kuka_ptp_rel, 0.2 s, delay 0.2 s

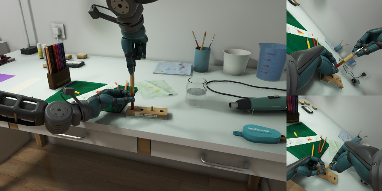R joints 98 48 -117 121 49 -61 82, 494 -149 156, -7 -2 -100, 99 9 -7, 1, tips 17 35 125, 16 57 126, 6 44 65, -11 42 58. L joints 27 16 -79 80 97 34 29, 484 -143 56, 28 -96 -3, -96 -28 1, 4, tips 16 -39 124, 22 -59 123, 5 -58 122, -10 -40 67. Torso joints 421. Base. Camera -123 -373 372, 86 27 -43, 29 -96 0

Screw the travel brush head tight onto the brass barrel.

R: PTP_REL {A1 -2.40, A2 -5.22, A3 2.51, A4 -4.66, A5 5.57, A6 -10.86, A7 16.53}
R: GRIP(0.0)
R: SET_thumb({thumb_x -1.7, thumb_y 0.1, thumb_z 0.1})
L: PTP_REL {A1 0.08, A2 -0.27, A3 -0.29, A4 -0.82, A5 -0.77, A6 0.20, A7 1.02}
L: GRIP(0.0)
SET_torso({t1 3.6})
